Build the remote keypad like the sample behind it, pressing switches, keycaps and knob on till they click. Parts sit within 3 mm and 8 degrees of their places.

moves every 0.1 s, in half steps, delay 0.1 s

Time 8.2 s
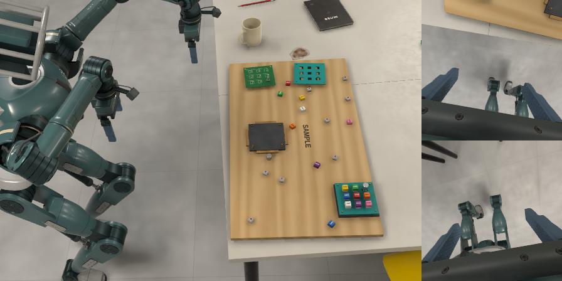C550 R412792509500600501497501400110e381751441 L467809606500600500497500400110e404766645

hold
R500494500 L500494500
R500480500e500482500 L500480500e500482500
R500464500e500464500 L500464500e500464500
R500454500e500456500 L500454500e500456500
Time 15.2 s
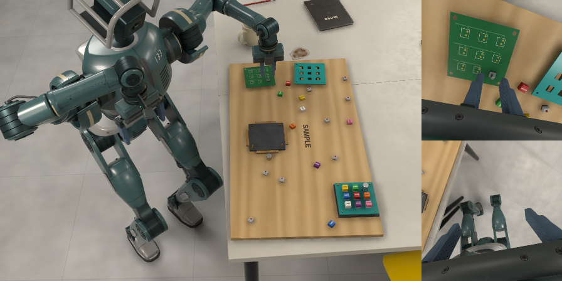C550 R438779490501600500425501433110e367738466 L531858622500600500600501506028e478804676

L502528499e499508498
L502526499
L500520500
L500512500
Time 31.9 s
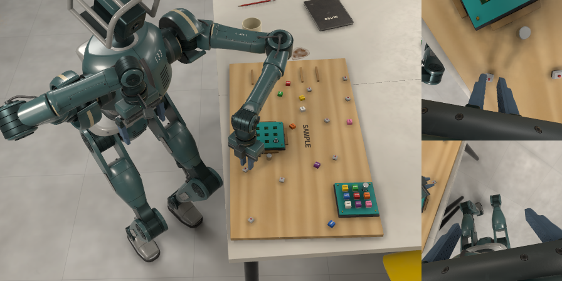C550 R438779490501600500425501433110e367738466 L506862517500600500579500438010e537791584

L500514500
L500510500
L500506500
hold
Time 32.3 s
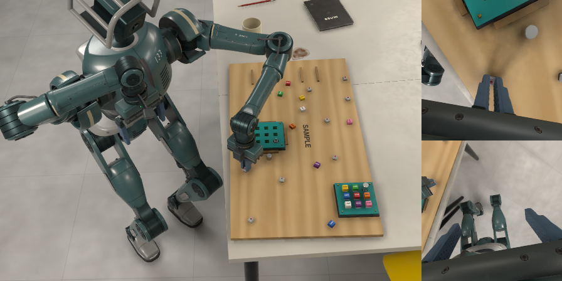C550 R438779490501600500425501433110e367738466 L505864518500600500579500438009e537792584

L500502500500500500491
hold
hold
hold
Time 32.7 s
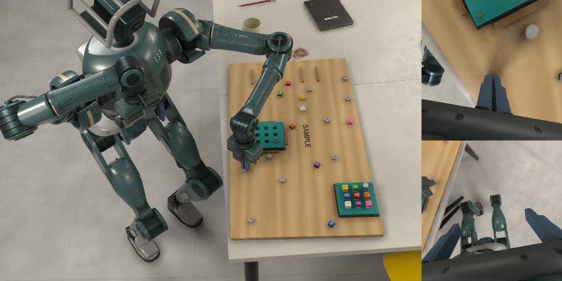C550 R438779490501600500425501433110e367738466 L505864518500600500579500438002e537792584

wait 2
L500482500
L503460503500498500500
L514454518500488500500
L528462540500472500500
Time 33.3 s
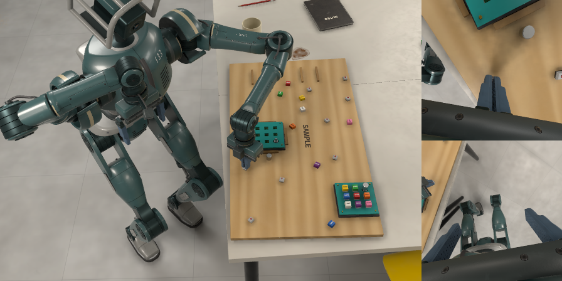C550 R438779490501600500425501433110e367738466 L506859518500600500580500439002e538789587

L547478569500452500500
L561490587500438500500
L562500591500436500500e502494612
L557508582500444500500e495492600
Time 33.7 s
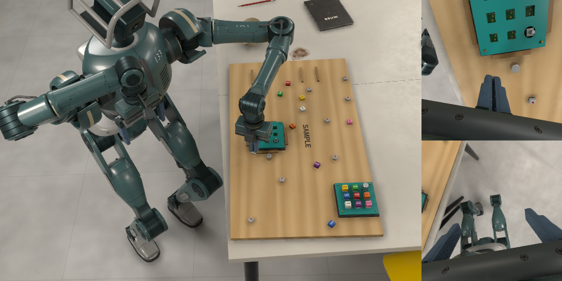C550 R438779490501600500425501433110e367738466 L517855534500600499596500474002e539788608

L541518561500462500500e491504571
L526524537500480500500e493508540
L511518515
hold
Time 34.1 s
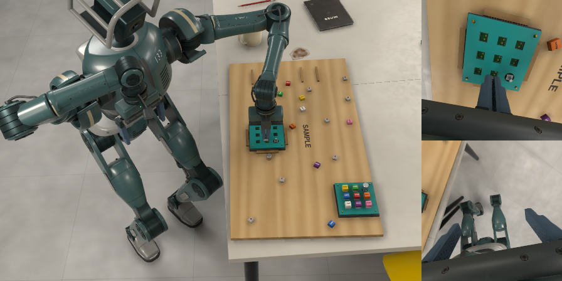C550 R438779490501600500425501433110e367738466 L524858545500600499600500498002e538788619

hold
hold
L502502499
L502506499503498501500
L500510500
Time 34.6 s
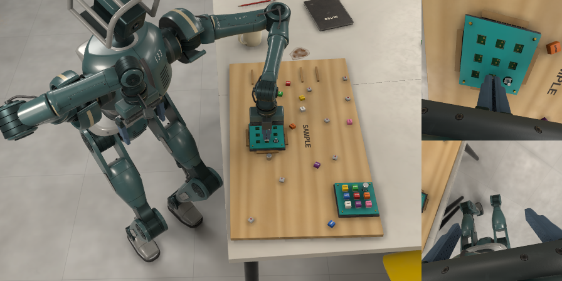C550 R438779490501600500425501433110e367738466 L525859546500600499600500498002e538789618

L500512500500500500500
L500516500
L500520500
L500524500
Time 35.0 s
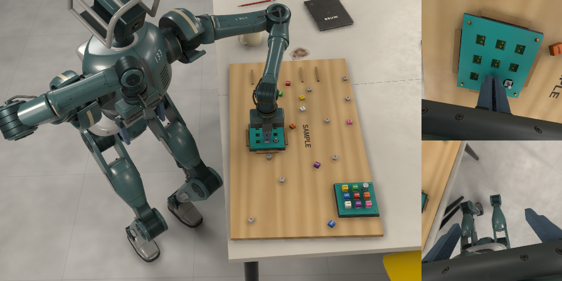C550 R437779490501600500425501433110e367738466 L525861546500600500600500498002e538789618

L500534500
hold
L500534500
hold
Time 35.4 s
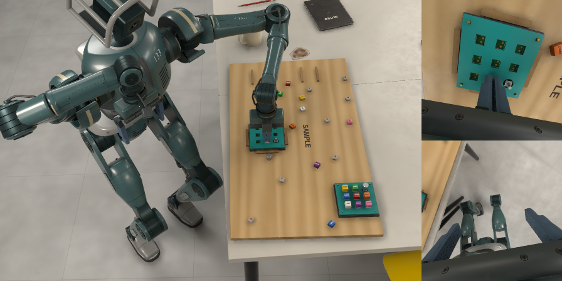C550 R437779490501600500425501433110e367738466 L525862546500600499600500498002e538790618

hold
L500518500
L500504500501500502510
L500502500501500502508
L500502500
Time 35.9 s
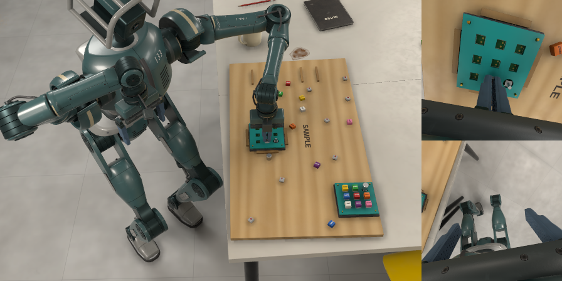C550 R438779490501600500425501433110e367738466 L525862545499600500600501498011e538790618

hold
L500500500
L500490500
L501478497500500500515
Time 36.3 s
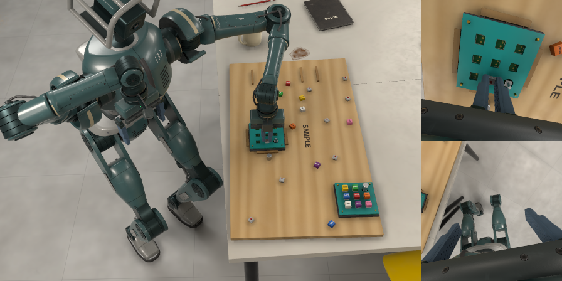C550 R438779490501600500425501433110e367738466 L525861546499600500600501498010e538789618

L506474478500504500500
L511480454500508500500
L516486426500514500500
L520494409500518500500
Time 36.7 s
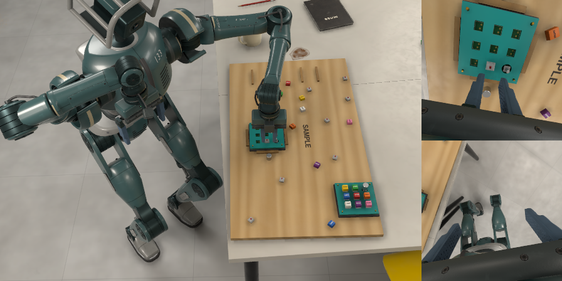C550 R438779490501600500425501433110e367738466 L527856536499600500600501492026e539788609

L523498397500522500500e500494398
L524500394499524498500e493496401
L522502404499520498500
L518510419500516500500
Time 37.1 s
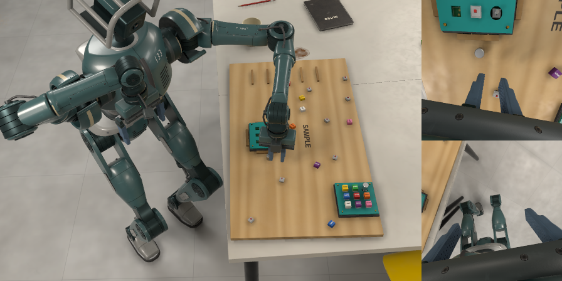C550 R438779490501600500425501433110e367738466 L532856514500600500597501476026e538788588

L513518443
L509522466499504498500
L505518487
hold
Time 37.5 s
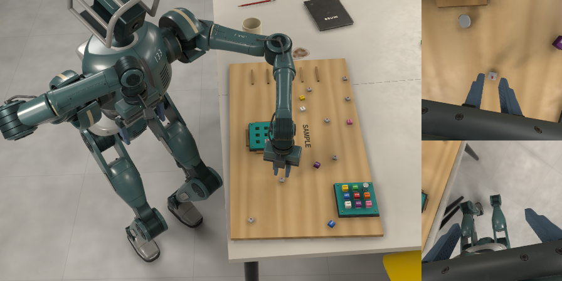C550 R438779490501600500425501433110e367738466 L534860506500600501596500472026e536791579

hold
hold
L502510499498500501484
L502520499
L501522502500498500500
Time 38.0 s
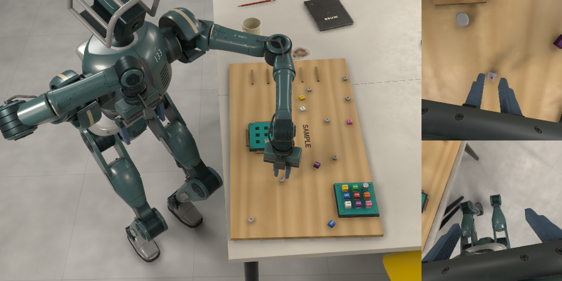C550 R438779490501600500425501433110e367738466 L535862505500600500596500472016e536792579

L500516500
L500508500
hold
L500502500500500500491
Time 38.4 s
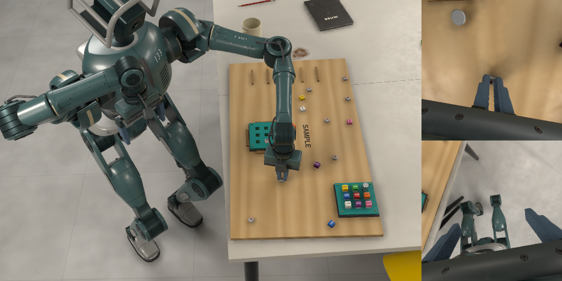C550 R438779490501600500425501433110e367738466 L535864506500600500596500473009e536793579

hold
hold
hold
hold
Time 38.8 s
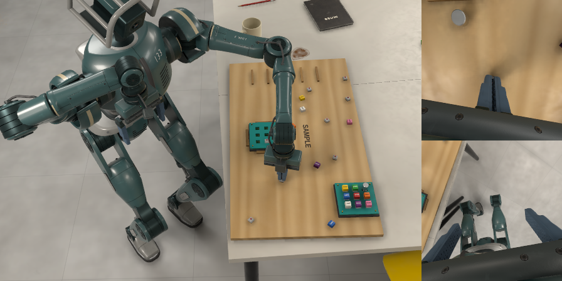C550 R438779490501600500425501433110e367738466 L535864506500600500596500473002e536793579

hold
L500480500
L500460504
L492458521500496500500
L481470543500492500500
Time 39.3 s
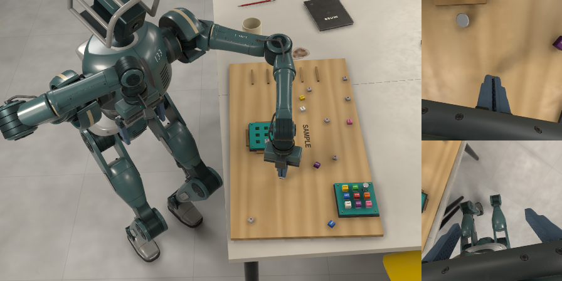C550 R438779490501600500425501433110e367738466 L534858507500600500597500474002e537790582

L471482569500488500500
L463492592501482502500
L457498603501478502500
L454502606503478501500
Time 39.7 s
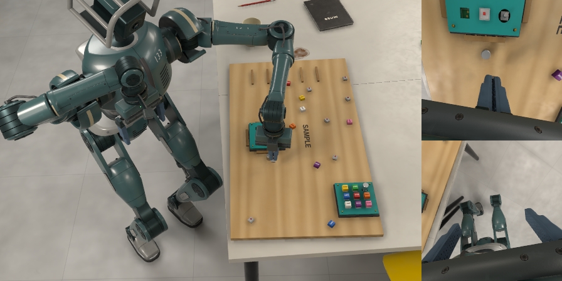C550 R438779490501600500425501433110e367738466 L526855525500600499599500486002e539788599

L458504600503482501500e499494585
L462506586501484502500e495496576
L473514559500490500500e495504554
L485520537502496499500e497504528
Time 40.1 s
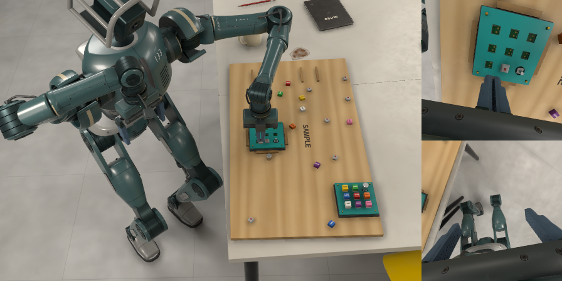C550 R438779490501600500425501433110e367738466 L518857544500600499600500498002e538788615

L494514516e499504513
L498506505e500502504
hold
hold
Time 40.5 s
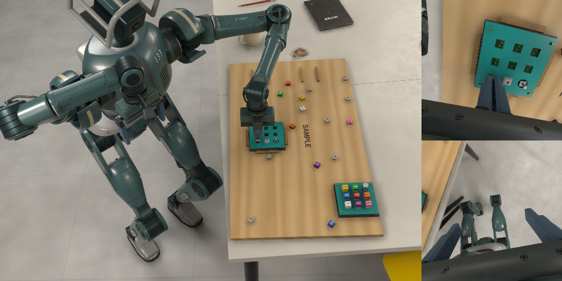C550 R438779490501600500425501433110e367738466 L517859546500600500600500498002e538789616

L499504498500498500500
L499506498
L500510500
L500512500
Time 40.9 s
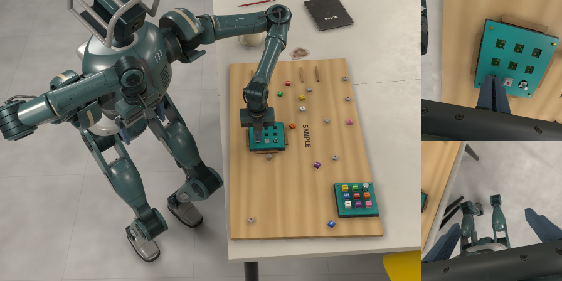C550 R438779490501600500425501433110e367738466 L517860546500600500600500499002e538789616

L500516500
L500518500
L500526500
L500534500501500502500
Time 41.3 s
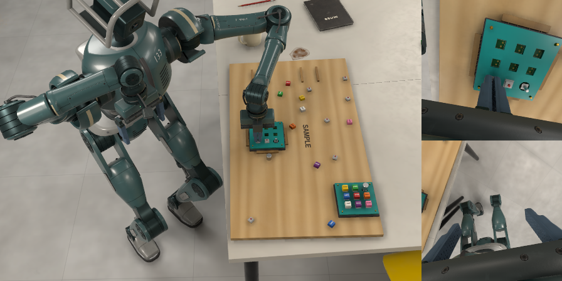C550 R437779490501600500425501433110e367738466 L517862546500600500600500499002e538790616

L500534500
hold
hold
hold
L500518500
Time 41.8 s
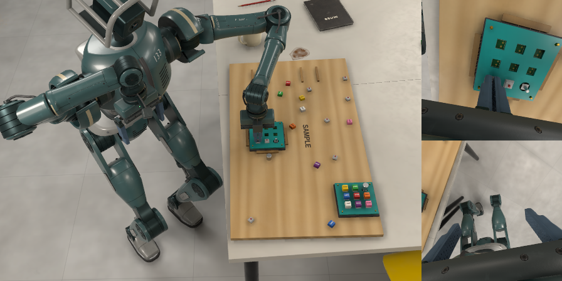C550 R437779490501600500425501433110e367738466 L517862546500600500600500499002e538790616

L500504500501500502510
L500502500501500502508
hold
hold
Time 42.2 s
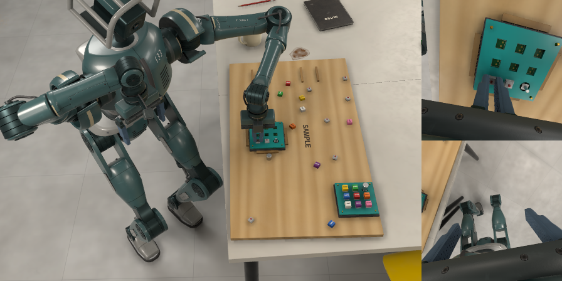C550 R437779490501600500425501433110e367738466 L517862545499600500600501499010e538790616

L500500500
L500490500
L503480503500500500515
L521476508500496500500
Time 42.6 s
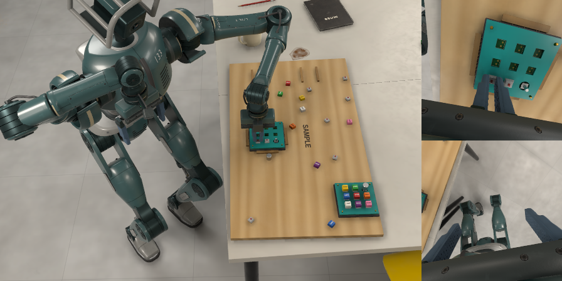C550 R438779490501600500425501433110e367738466 L517859546499600500600501499013e538789616

L544480516500490500500
L571486524500482500500
L589494532500476500500
L598498537500474500500
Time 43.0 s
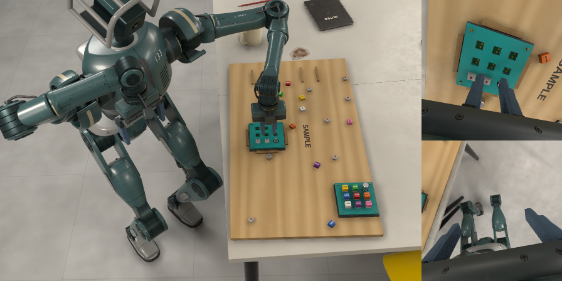C550 R438779490501600500425501433110e367738466 L531856551499600500599501511025e536788625

L606500540500470500500
L608500539500468500500
L608502539499468498500e496492517
L605502538499470498500
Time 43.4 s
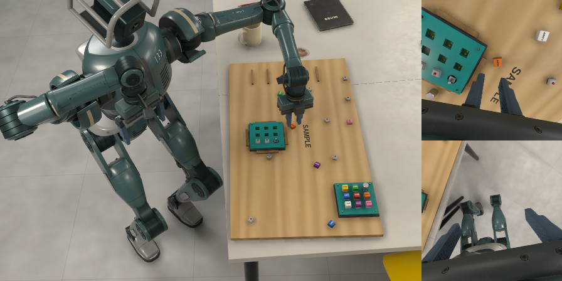C550 R438779490501600500425501433110e367738466 L554856560499600500594501534025e534787631

L603500537499472498500
L593504534502476499500
L580508529502482499500
L555516518500488500500
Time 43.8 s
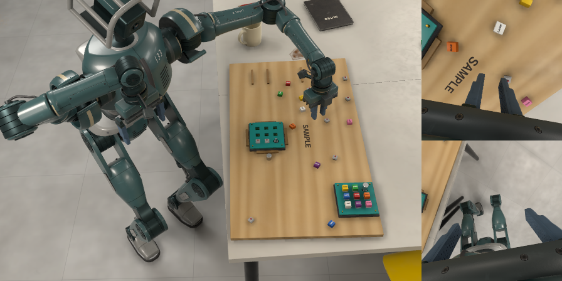C550 R438779490501600500425501433110e367738466 L576858568499600500586501551025e535788629

L530522509499494498500
L513516505
hold
L500502500
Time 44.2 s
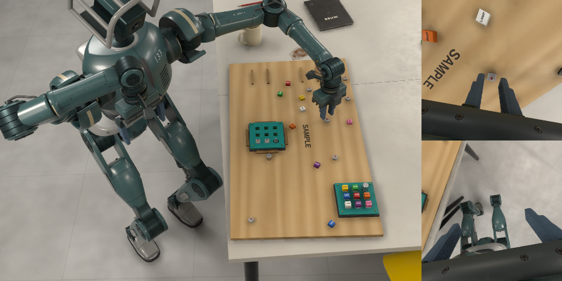C550 R438779490501600500425501433110e367738466 L579860569500600500585500553025e535789628

hold
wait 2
L500510500500498500484
L502520499
L502522499
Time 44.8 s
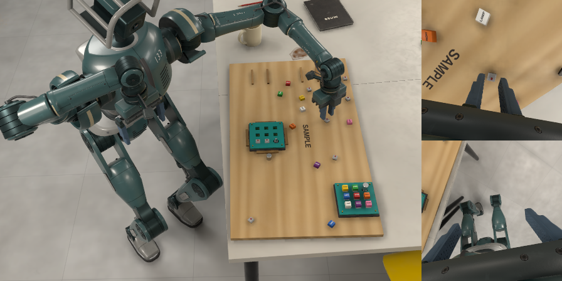C550 R438779490501600500425501433110e367738466 L579862569500600500585500553016e535789628

L500514500
L500508500
hold
hold
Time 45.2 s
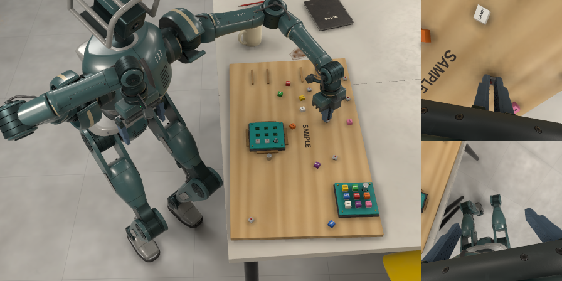C550 R438779490501600500425501433110e367738466 L579864569500600500585500553009e535790627

L500502500500500500491
hold
hold
hold
hold
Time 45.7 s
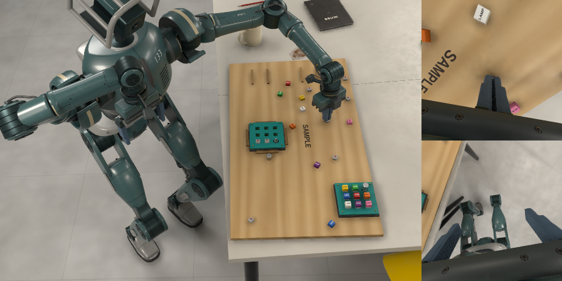C550 R438779490501600500425501433110e367738466 L579864569500600500585500553003e535790627

hold
L500482500
L496464500
L476460495500508500500
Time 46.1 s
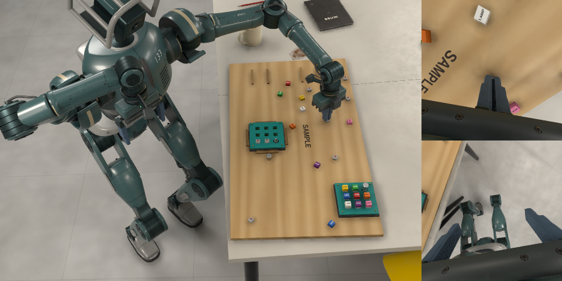C550 R438779490501600500425501433110e367738466 L579862569500600500585500553003e535789628

L449470493500518500500
L419484489500528500500
L395492484501538502500
L383498480501546502500
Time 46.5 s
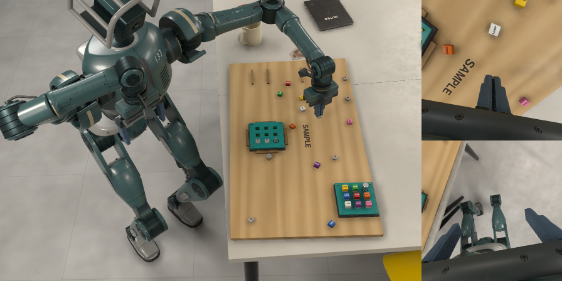C550 R438779490501600500425501433110e367738466 L566856567500600500592500539002e533788634

L383500480501548502500
L388502482501544502500
L402506485499534503500e502496499
L428512489499522503500
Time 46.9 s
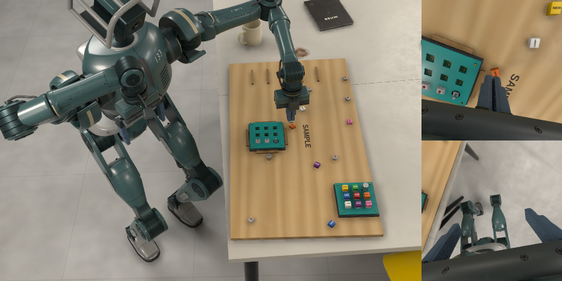C550 R438779490501600500425501433110e367738466 L541856562500600500600500507002e532788636

L456516493500512500500
L479514496500504500500
hold
hold
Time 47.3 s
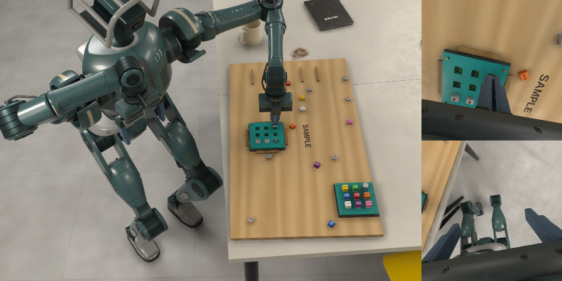C550 R438779490501600500425501433110e367738466 L532859561500600500600500499002e533788635

hold
L502502499
L503504501
L501508502
L500512500
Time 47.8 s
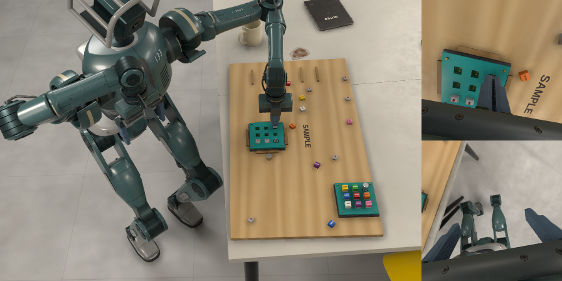C550 R438779490501600500425501433110e367738466 L533860561499600500600501499002e533788635

L500516500
L500520500
L500524500
L500532500
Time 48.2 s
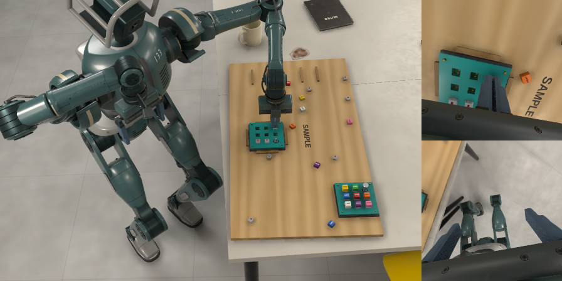C550 R437779490501600500426501433110e367738466 L533862561500600499600500499002e533789634

L500532500
hold
hold
hold
L500518500
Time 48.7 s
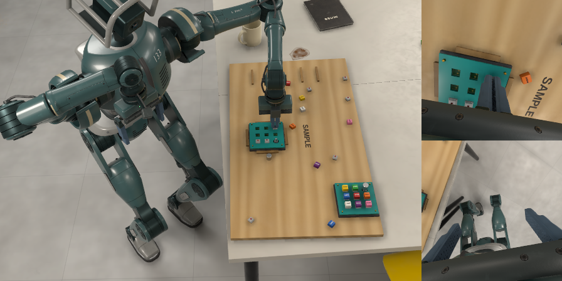C550 R437779490501600500425501433110e367738466 L533862561500600499600500499002e533789634

L500504500501500502510
L500502500501500502508
hold
L500502500
